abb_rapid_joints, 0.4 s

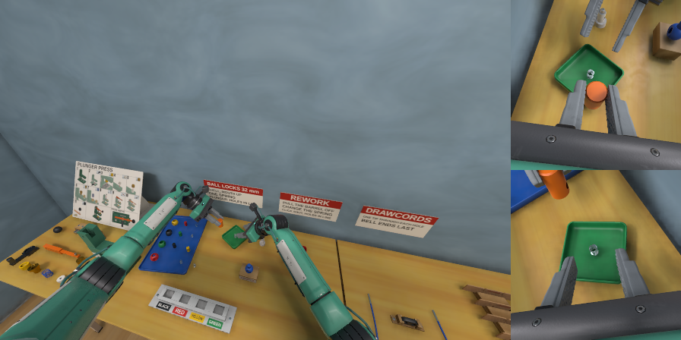R joints 31 -5 -33 72 -140 61 -37, 667 134 70, 30 68 -67, 91 -41 -1, 44. L joints 43 31 -32 62 -89 88 -85, 680 242 110, -7 -74 -67, -100 9 0, 23. Torso joints 731. Camera 145 13 742, 83 10 -54, 12 -99 0
T_ROB_R: MoveAbsJ [31.2,-4.8,-32.7,72.4,-139.9,60.9,-36.9], vmax, fine, tool0;
T_ROB_R: g_MoveTo 44.1;
T_ROB_L: MoveAbsJ [43.4,30.6,-32.2,62.4,-89.3,88.5,-84.9], vmax, fine, tool0;
T_ROB_L: g_MoveTo 22.9;
Set_torso [731.0];

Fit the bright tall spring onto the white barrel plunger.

T_ROB_R: MoveAbsJ [32.2,-7.1,-33.2,68.1,-140.4,58.4,-38.2], vmax, fine, tool0;
T_ROB_L: MoveAbsJ [43.4,30.6,-32.2,62.5,-89.3,88.5,-84.8], vmax, fine, tool0;
T_ROB_L: g_MoveTo 0.0;
